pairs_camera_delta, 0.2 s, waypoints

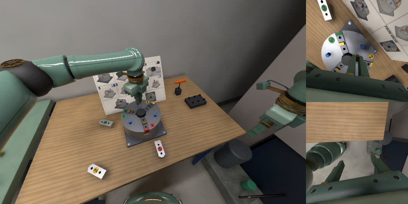R 387 95 376, 0 69 72, 86 -37 35, 80. L -73 -10 529, 0 69 72, 61 -57 55, 9. Base. Camera 534, 0 -69 -72

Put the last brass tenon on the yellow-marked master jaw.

R: rotation rx=+0.0 ry=-0.1 rz=+0.1 | L: position x=+43 y=-1 z=+6 rotation rx=+0.5 ry=+1.7 rz=+1.4 grip=-9 | base forward=+0 left=+0 turn_left=+0.0
